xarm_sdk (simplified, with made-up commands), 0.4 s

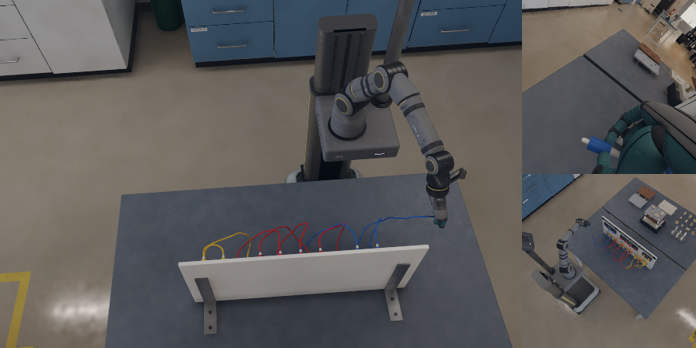R 549 196 196, -14 13 -98, 98 -9 -15, 3, tips 14 27 90, 16 47 92, 5 38 53. Base. Camera 1220 -358 1574, -54 0 -84, 6 100 -3
arm.set_servo_cartesian([548.7, 195.6, 196.4, -171.2, -6.7, 83.7])
arm.set_gripper_position(31)
arm.move_thumb(13.9, 27.0, 90.0)
arm.move_index(16.3, 47.4, 91.5)
arm.move_middle(5.5, 37.7, 53.0)
base.move(0.0, 0.0, 0.0)

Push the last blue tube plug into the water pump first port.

arm.set_servo_cartesian([573.7, 164.3, 226.9, -186.9, -10.3, 59.0])
arm.set_gripper_position(0)
arm.move_thumb(16.5, 42.4, 81.8)
arm.move_index(18.1, 33.1, 82.2)
arm.move_middle(5.5, 37.2, 53.7)
base.move(0.2, 0.0, 0.0)
